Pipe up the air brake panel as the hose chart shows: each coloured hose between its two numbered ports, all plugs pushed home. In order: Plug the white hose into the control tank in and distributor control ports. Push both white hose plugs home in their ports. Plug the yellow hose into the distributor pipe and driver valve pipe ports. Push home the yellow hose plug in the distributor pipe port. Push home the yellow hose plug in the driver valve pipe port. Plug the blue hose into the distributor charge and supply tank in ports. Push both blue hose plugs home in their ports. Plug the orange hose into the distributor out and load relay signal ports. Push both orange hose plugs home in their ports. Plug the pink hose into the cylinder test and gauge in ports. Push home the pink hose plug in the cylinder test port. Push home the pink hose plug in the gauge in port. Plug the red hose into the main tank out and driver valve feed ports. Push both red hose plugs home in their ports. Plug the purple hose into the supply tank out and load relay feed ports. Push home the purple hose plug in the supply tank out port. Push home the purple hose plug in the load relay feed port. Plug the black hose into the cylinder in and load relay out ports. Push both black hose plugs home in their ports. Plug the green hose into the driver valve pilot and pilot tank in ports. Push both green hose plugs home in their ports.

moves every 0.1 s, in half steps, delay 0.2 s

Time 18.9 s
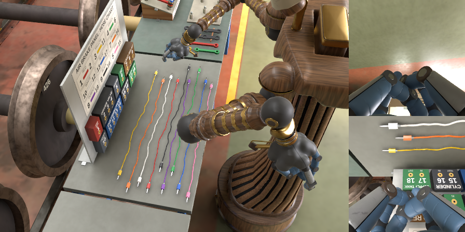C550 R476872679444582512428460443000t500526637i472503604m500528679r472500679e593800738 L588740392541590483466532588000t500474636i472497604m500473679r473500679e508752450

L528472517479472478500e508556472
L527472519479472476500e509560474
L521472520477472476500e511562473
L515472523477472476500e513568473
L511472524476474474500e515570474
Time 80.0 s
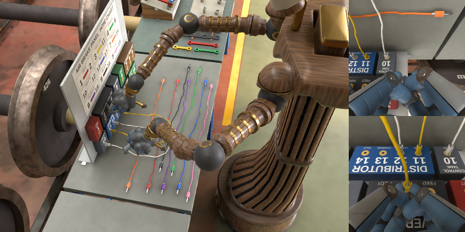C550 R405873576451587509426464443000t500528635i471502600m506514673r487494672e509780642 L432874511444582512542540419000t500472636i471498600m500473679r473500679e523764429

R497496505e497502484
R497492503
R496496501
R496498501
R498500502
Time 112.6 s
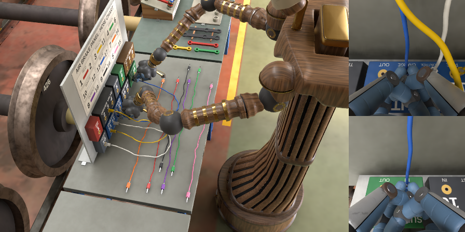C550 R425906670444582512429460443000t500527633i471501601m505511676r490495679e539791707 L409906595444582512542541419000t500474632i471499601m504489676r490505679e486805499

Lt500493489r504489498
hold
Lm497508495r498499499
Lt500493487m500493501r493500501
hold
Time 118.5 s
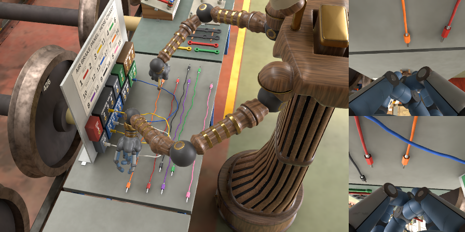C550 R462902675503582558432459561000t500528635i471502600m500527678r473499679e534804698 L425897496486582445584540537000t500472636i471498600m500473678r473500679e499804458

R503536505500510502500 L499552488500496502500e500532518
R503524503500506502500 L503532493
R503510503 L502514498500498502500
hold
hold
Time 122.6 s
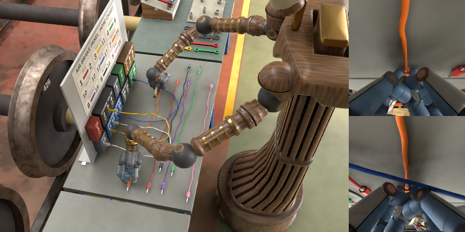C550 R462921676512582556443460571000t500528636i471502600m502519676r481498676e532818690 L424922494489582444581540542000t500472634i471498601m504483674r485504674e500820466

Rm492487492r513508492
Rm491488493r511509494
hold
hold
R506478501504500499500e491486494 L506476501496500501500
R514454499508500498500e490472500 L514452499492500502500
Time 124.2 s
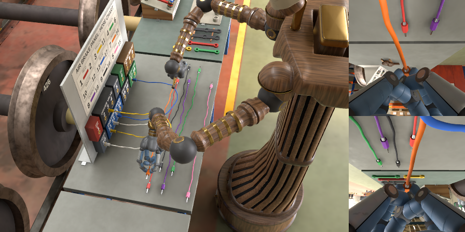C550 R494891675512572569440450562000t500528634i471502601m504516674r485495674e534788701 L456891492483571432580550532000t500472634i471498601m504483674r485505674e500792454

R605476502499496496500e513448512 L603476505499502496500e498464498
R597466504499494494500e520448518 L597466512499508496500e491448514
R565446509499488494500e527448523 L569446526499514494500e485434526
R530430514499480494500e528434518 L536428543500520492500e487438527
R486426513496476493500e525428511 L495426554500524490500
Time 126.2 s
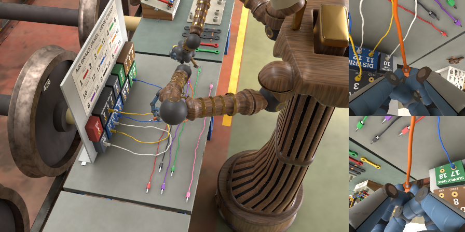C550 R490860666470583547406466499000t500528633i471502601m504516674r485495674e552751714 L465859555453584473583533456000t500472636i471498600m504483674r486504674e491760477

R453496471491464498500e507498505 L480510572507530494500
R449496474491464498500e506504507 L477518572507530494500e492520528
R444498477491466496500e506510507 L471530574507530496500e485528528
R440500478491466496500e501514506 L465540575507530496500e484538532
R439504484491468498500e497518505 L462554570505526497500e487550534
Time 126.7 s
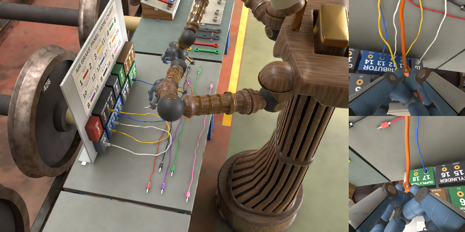C550 R477859658460587530409468472000t500528635i471502600m504516674r485496674e554750715 L458863577452587491570531435000t500472634i470498601m504483674r486504674e488764485

R441506492494474499500e492520502 L458566560505524497500e487556535
R444508498496480501500e487522499 L456576552503520497500e491560535
R443510502496484501500e485528497 L454578544504516499500e489562537
R442516504498486500500e480530494 L449578539504512501500e493562536
R438520507498488500500e473532487 L442576535502512502500e496562538
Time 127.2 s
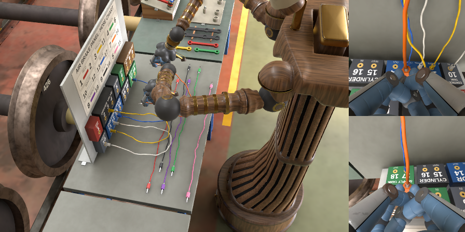C550 R459861655457589515418469452000t500528634i471502601m504516674r485496674e553753715 L446881595455589503555530422000t500472634i471498601m504483674r486504674e485776495

R432524508498492500500e466538483 L437572532502510502500e496560540
R429528511500494502500e463544479 L432566527502506502500e501556541
R433530510500494502500e464544477 L435554520502504502500e502548540
R443528510e467540478 L444542514e503540532
R460520504e473534481 L459526507502502502500e503530526
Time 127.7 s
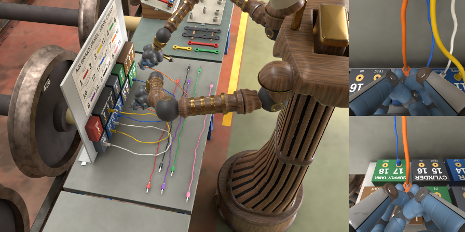C550 R440868658456589510423469445000t500528633i471502601m504516674r485496674e546761711 L429901606456589508548531418000t500472634i471498601m504483674r486504674e483792507

R476512503e481526486 L474514501e502520520
R490506500e488518490 L487506497
hold
hold
hold
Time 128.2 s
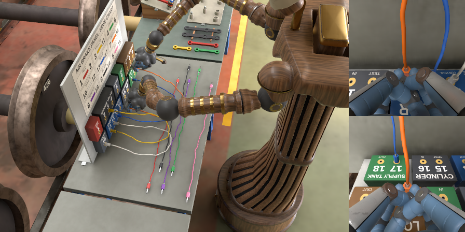C550 R431873659456589510423468444000t500528635i471502600m504516674r485496674e541768708 L420907608456589509546532417000t500472635i471498601m504483674r486504674e484797513

hold
hold
L501498496
R501498496
L501498496
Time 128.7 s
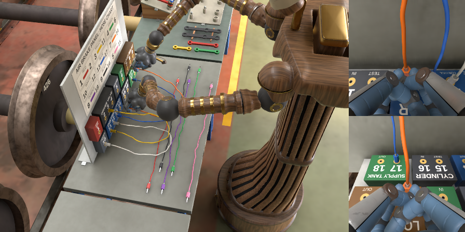C550 R431873659456589510423468444000t500528634i471502601m504516674r485496674e541768708 L420907608456589510546532417000t500472634i471498601m504483674r486504674e484798512

hold
R503496497
hold
R500498500501498504500 L500498498500502502500
R494500501502496510500 L494500499501506504500
R492500502502494512500 L489500498501510506500
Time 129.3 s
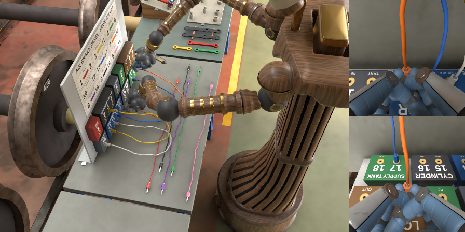C550 R431873659456589510423468444000t500528634i471502601m504516674r485496674e541768708 L420907607456589510546532417000t500472634i471498601m504483674r486504674e484798512

R494500499502494512500 L489500498501508506500
R494498499502496510500 L492500500501506504500
R492498500 L492498500
R492498500 L492496500
R489498498 L492498502
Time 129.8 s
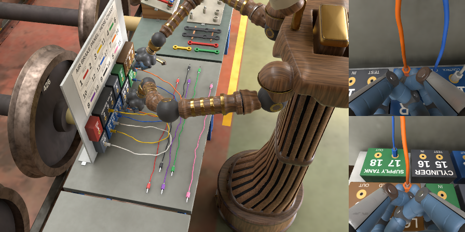C550 R428873660447584509429462440000t500528634i471502601m504516674r485496674e542770710 L417907608453587513539534415000t500472635i471498600m504483674r486504673e484798511

R488496501e487506488 L488498501
R486496501e485502485 L486498501
R486496501 L486498501
R486498503 L484496501
R486498503 L484496499
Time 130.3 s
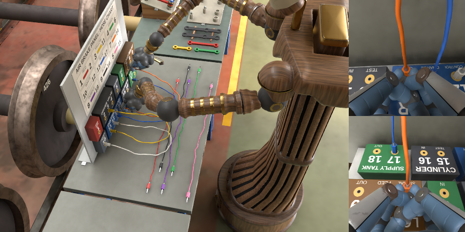C550 R424873660447584509429462440000t500528635i471502600m505516673r486495674e541770708 L413907608453587513539534415000t500472635i470498601m504484673r486505673e484799513

R487498505 L485498497
R491496504 L487496497
R496496499 L496496499
R495494497 L496494501
R495496497 L497498503
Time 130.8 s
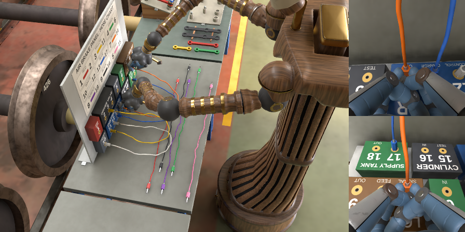C550 R422873661447584509430462440000t500528634i471502601m507514672r488494673e540771707 L410907609453587513539534415000t500472634i471498601m507486672r489506672e484800514

R498500498
R498502500 L497502497
R498500500500500502500 L499502496501500504500e501502504
R500498500501500504500 L499500496502500508500e500500502
R503498497501500506500 L503498497502500512500
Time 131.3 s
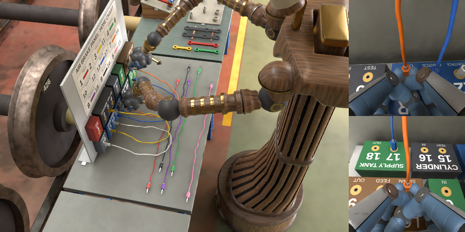C550 R422873661447584509430462440000t500528634i471502601m507514672r488493672e539771707 L410907609453587513539534415000t500472634i471498601m506486672r489507672e484800514

R507498496501500506500 L507500496502498512500
R509496496501500504500 L509500496504498509500
hold
hold
hold
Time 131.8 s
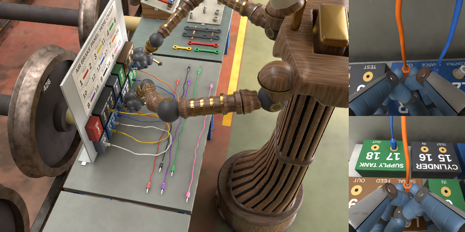C550 R422873661444582509431460440000t500528635i471502600m505515673r486494673e541772709 L411907609445582515537539416000t500472635i471498600m505484673r487506672e484800512

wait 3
L503496497
hold
L503496497
hold
hold
Lt500494489m494507496r506494496
Lm499493500r493499500
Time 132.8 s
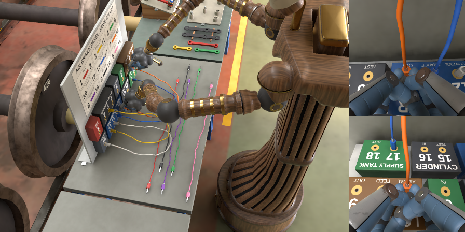C550 R422873661444582509431460440000t500528634i471502600m505515674r486495674e541771709 L411907609445582515536540416000t500472634i471498601m505484673r486505673e484800511

Lm498493500r493498500
Lt500494487m498493500r493497500
Lm499493500r493498500
Lm499495503r492498503
Lm498501502r497499503
Lm498505501r502499502
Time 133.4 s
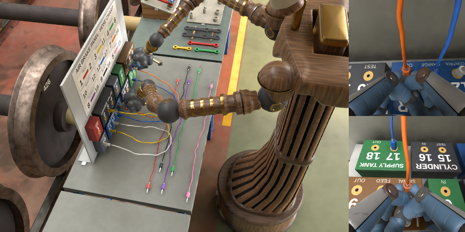C550 R423873661444582509431460440000t500528634i471502601m505515674r486495674e541771709 L411907609445582515536540416000t500472633i471498601m503475673r477502673e484800511

Lm499504501r503499501
Lm499501502r502499502
Lm499499502r500499502
Lm499498502r499499502
Lm500499502
Rt500506488m500507500r493500500 Lr499500501
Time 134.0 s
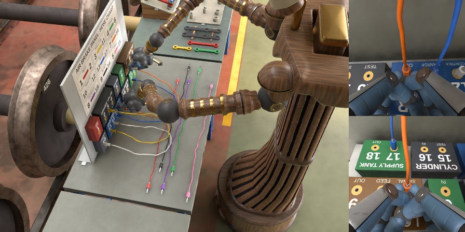C550 R423873661444582509431460440000t500528634i471502601m505515674r486495674e541771709 L411907609445582515536540416000t500472635i471498601m500476678r476500678e484800511

Rt500506488m498507500r493502500
Rm497507500r493503500
Rm498507500r493503500
Rm498507503r492502503
Rm499502503r497502503
Rm499497502r502501502 Lt500493486
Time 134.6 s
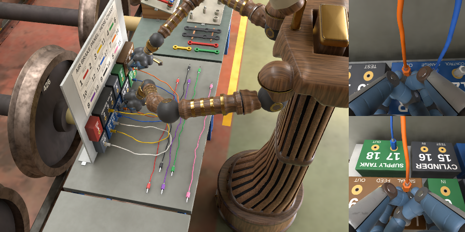C550 R423873661444582510431460440000t500528636i471501600m502524673r477498673e541771709 L411907609445582515536540416000t500473636i471499600m500475679r475500679e484800511

Rm499496501r503501501 Lt500493487
Rm499499502r501501502
Rt500506487
Rm500501502r499500502
Rt500507488
hold
R505498497 L505498497
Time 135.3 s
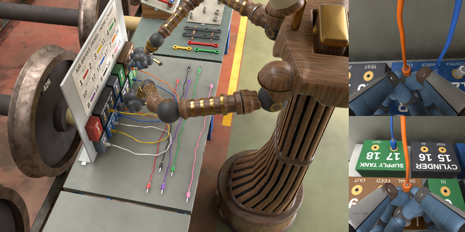C550 R423873661444582510431460440000t500528635i471502600m500525679r475500679e541771709 L411907609445582515536540416000t500472635i471498600m500475679r475500679e484800511

R520500496500504502500 L520500496500496500500
R531502493500506502500e502502502 L533502493500492500500t500493486e501504504
R533502491500506500500 L535502493500492502500
R527500492500504500500 L529500494500492502500
R515500495t500506488 L518500496
hold
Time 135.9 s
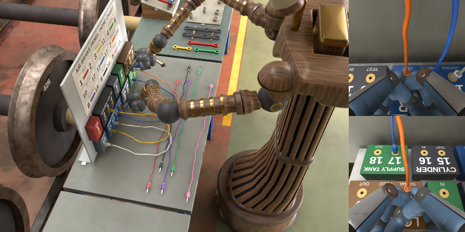C550 R428873660444582512429459442000t500528634i471502600m500525679r475500679e542771710 L417907608444582513540540418000t500472634i471498600m500475679r475500679e484800510

R502500498
Rt500506487
hold
hold
R503496497t500507486
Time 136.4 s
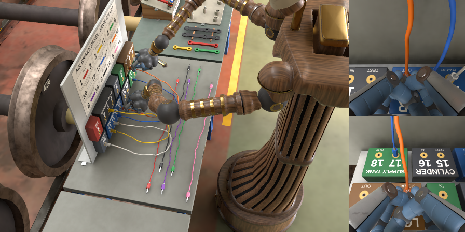C550 R429874660444582512429459443000t500527636i471501600m500525679r475500679e543771711 L419908607444582512541540418000t500472636i471499600m500476679r475500679e484801510

L502498498
R502496500t500507487
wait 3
Rt500506487 Lm500509499r507500500
Lm500509498
Lm500510498r507500500
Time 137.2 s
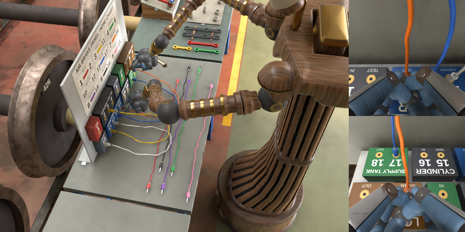C550 R430874660444582512429459443000t500528635i471502600m500525679r475500679e543771711 L419908607444582512541540418000t500472636i471498600m500476679r475500679e484801510

Rt500507486 Lm500511495r507500499
Lm500511495r507500499
Rt500507487 Lm500512494r507500499
Lr507500499
Lr505500499
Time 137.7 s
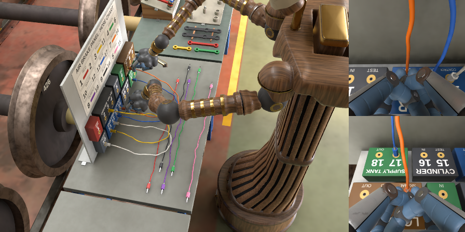C550 R430874660444582512429459443000t500528634i471502600m500525679r475500679e543771711 L419908607444582512541540418000t500472634i471498600m500485677r484500679e484801510

Rt500506487 Lm499512495r505500499
hold
Lm499512494
Lm499513493
Rt500507486m500493500r507500500
Rm500491499 Lt500493487m499513493
Rm500490497r507500500
Rt500506487m500488495r507500499
Rm500488495r507500499
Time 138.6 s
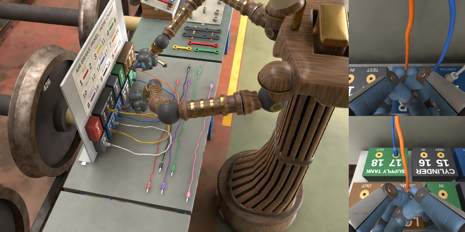C550 R430874660444582512429459443000t500528634i471502600m500520679r479500680e543771711 L419908607443582512541540418000t500473634i471499601m501486678r486500681e484801510

Rt500506488m500489495r507500499
Rt500507488m500488494r506500499
Rm499488494r505500499
hold
R503500497m499487494 Lm499513493
Lt500493486
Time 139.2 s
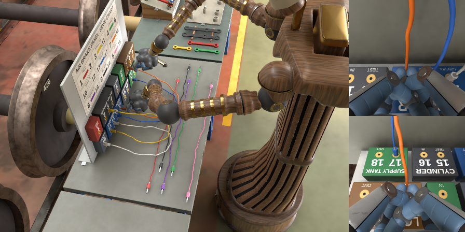C550 R430873660444582512429459443000t500527634i471501599m501514678r486500680e543771711 L419907607443582512541541418000t500473634i471499600m501486678r487500680e484801510

Rt500507486m499487493
Rt500507487
R502498498 L502500498t500493487
R494498499 L496500499
R488496501 L488500501t500493488
R484496503t500507488 L482498502
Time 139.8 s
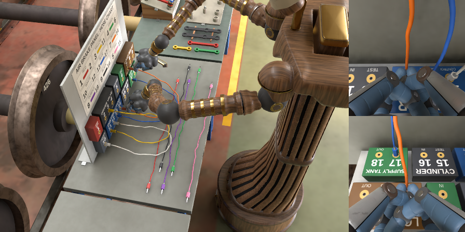C550 R429874660444582512429459443000t500527634i471502600m502514677r486500681e543771711 L418907607443582512541541418000t500473633i470499600m501487677r488499680e484801510

R482494504 L480498502r501499499
R480494504m495488493r502504499 L480498500m496512494r499496501
R479494507m494488494r501509500e485500485 L477496499t500493486r496491502
R479494507t500507487r499511502 L475496497r493489504
R477494509r496511503 L473496498r490489506
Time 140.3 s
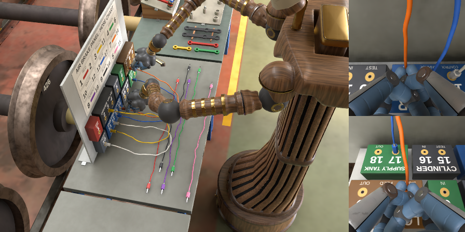C550 R426873660444582512429460443000t500527633i471502601m504511675r492494677e542772710 L416907608444582512541540418000t500473633i471499601m504489676r495506676e484801512

R477494507r493511504 L473496500t500493488r487489507e499498516
R477494505r490511505 L474496502r484489508
R476496503 L472496502
R478500503 L474498502
R486500503r498508501 L480502500t500493486r498490502
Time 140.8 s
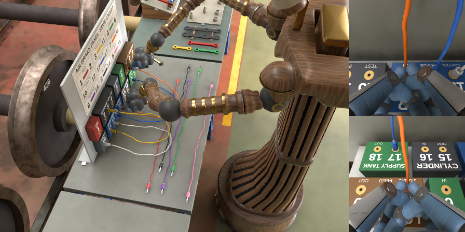C550 R424872661444582511429460443000t500527632i471501600m506510675r492494678e540771708 L413906609445582512541540418000t500474632i471499600m506491674r494508676e484800513

R493500504t500507486r497511501 L489502496r499489502
R502502502r495511501 L501502494t500493487r500489502
R512502498t500507487r494511502 L510504492t500492488r499489502
R510500498t500507488r494511502 L509502494t500492489r499489502
Rt500507489r498511501 Lt500492489r500489499
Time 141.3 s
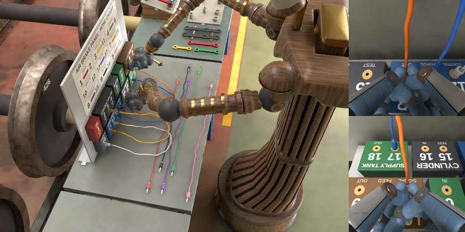C550 R423873661444582511429459443000t500527632i471501600m504511676r489496679e540772708 L412906609444582512541540418000t500474632i471499600m504489676r490504679e484801514

hold
hold
Lt500494487m500493500r493500501
hold
Lt500494487m501493500r493501500
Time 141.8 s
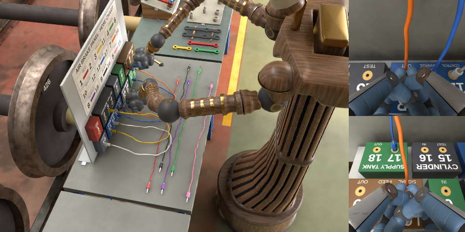C550 R424873661444582512429459443000t500527633i471502601m502513677r487498680e541772709 L413907608444582512541540418000t500472633i471498601m502486677r487501680e484801512

Lt500493488m501493500r493500501
Lt500493488m500493500r493500500
Lt500493488m499493500r494500501
Lm498492501r496499500
Lm498496502r497499499
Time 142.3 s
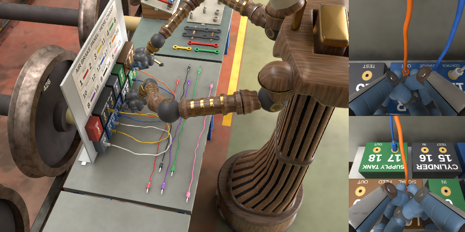C550 R424873661444582512429459443000t500527633i471502600m502513677r487499680e541772709 L413907608444582512541540418000t500472635i471498600m503477676r478502681e484801512

Lm498499502
Lr498499499
Lm499501501
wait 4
L502500500
hold
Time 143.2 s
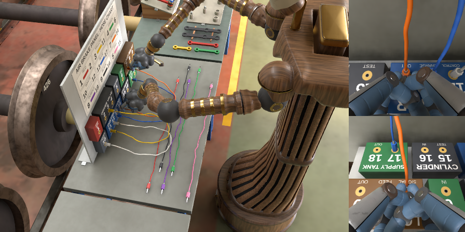C550 R424873661444582512429459443000t500527633i471502600m502513677r486499680e541771709 L413907608444582512541540418000t500472636i471498600m500472679r473500679e484801512

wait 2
L502498498
Rt500507489m500507501r493500501
Rt500507487
Rr493500501
Rt500506487m499507500r493500500
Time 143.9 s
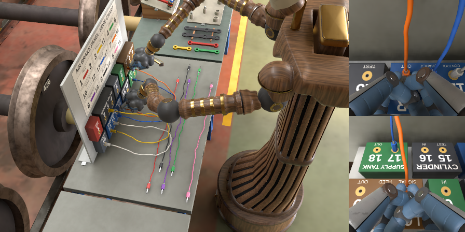C550 R424873661444582512429459443000t500527633i471502601m502515677r485499680e541771709 L413907608444582512541540418000t500472635i471498600m500472679r473500679e484801512

Rm498507500r494500500
Rt500506488m497507500r497500500
Rt500507488m496507500
Rt500507488m495507499
Rm495508500
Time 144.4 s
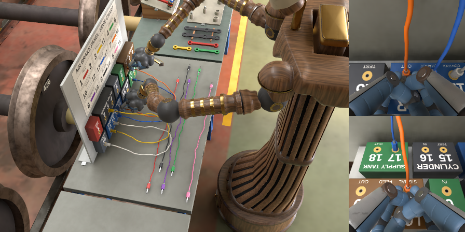C550 R424873661444582512429459443000t500527634i471502600m502520674r476499681e541771709 L413907608444582512541540418000t500472635i471498600m500472679r473500679e484801512

Rm500506503r499501499
Rm502500502r498501499
Rm502497502r497501499
Rt500507486m501498502
R509490496 L511488496
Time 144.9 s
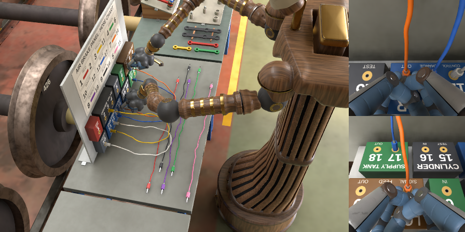C550 R424873661444582512429459443000t500528635i471502600m499528676r475499680e541771709 L413907608444582512541540418000t500472635i471498600m500472679r473500679e484801512

R523478495500502500500t500506487 L527470492500498500500
R541466493500506500500e509474506 L544450487500494500500e495468485
R559458489500510500500t500506488e514466507 L561434481500488500500e495456478
R574458490502516500500e516468509 L572426474500482498500e496458480
R582466491502522500500t500507487e514474507 L574426472500476498500e496460482
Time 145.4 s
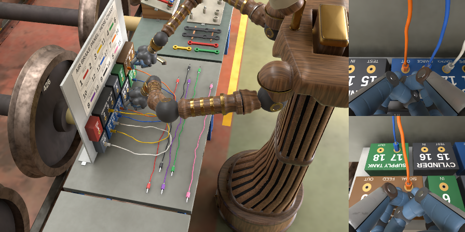C550 R430868660444582514427459445000t500528634i471502600m500527678r473500679e544768711 L420899607443582510544541420000t500472634i471498601m500472679r473500679e484796509

R580474491500528500500e509482504 L573428468500472500500e496464491
R580486493500530498500e504490501 L572434462498470498500e499468494
R579494496500532498500e497494495 L571446450498468498500e500474490
R575502496502532498500e493504495 L570460436498466498500e502484481
R573512495502532498500e489510494 L565480421498466498500e502496473
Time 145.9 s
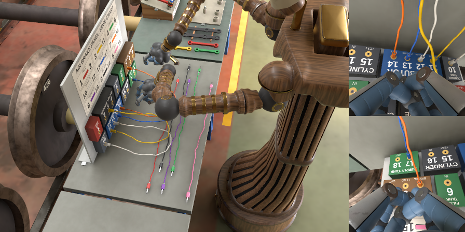C550 R453860659448582526417459464000t500528634i471502600m500527678r473500679e549760714 L440880597443582497562541433000t500472636i471498600m500472679r473500679e483784502

R571520495502532498500e484516491 L557498412498466500500e505506464
R567524496502532498500e482524492 L551510405498468500500e507514458
R565530498502532500500e479532490 L549518404500470498500e508516453
R565536498502532500500e480536492 L547520404500470498500e512518450
R565536498500532498500e481538490 L547520404498470498500e514522452
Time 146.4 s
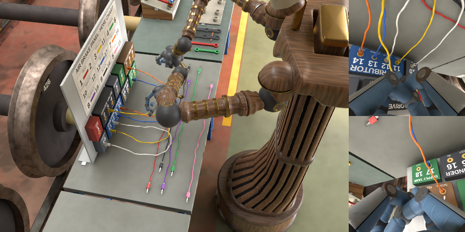C550 R472865659459582540409459490000t500528635i471502600m500527678r473500679e548762713 L456877574446582481579541454000t500472634i471498601m500472679r473500679e485783492

R565534498500532498500e482540492 L547520404498470498500e512522448
R565536498502532498500e484544491 L545520405498468498500e520522449
R565536498502530498500e484544491 L545520405498468500500e519522445
R564536501502530500500e489546494 L547520404498470500500e524524440
R564534501500532500500e491548496 L547518404498470498500e527520435
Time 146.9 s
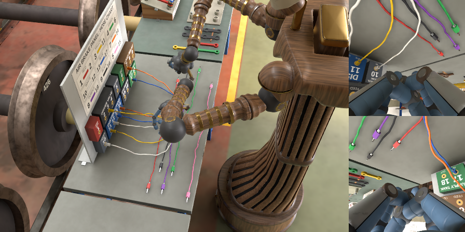C550 R491875660473582550410459517000t500528634i471502600m500527678r473500679e544772712 L469883547454582466589541478000t500472636i471498600m500472679r473500679e489787476

R564536501500532498500e495548497 L547520404498470498500e530518438
R564536501500530498500e497546497 L546520406500470500500e535514433
R566536500502530500500e490524490 L546518406500472500500e541516432
R566538502502532500500e487512486 L546518406498472498500e543514432
R568542502500532498500e497532497 L546520406498470498500e545512435
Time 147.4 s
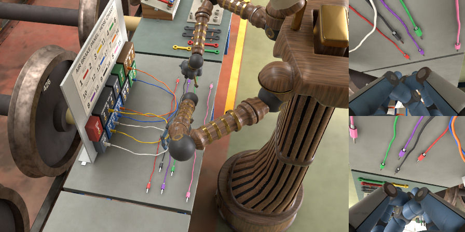C550 R508885660489582556419460543000t500528636i471502600m500527678r473500679e544784712 L482888520465582455591541504000t500472635i471498600m500472679r473500679e498792457

R570548501500530498500e509552504 L544526409500472498500e550512436
R570554503500526500500e514558507 L545534413500472500500e553516440
R566556502500522500500e516558507 L542542418498474500500
R562556503500520498500e518554508 L539552422498476500500
R554552503500516498500e518550506 L534558429500480500500
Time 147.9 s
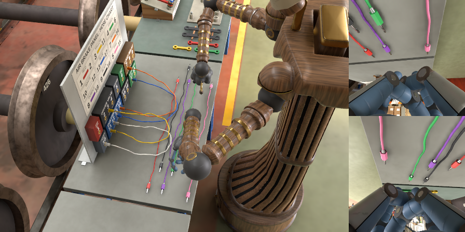C550 R528899661504582557434459563000t500528634i471502600m500527678r473500679e544794712 L494896494478582448587541528000t500472636i471499600m500472679r473500679e513796438

R543544501500512500500e515542505 L529556443500484500500
R533532501500510500500e511528502 L522544459500488500500
R525524503500506500500 L515532474500492500500
R516514501498504500500 L509518486500494500500
hold
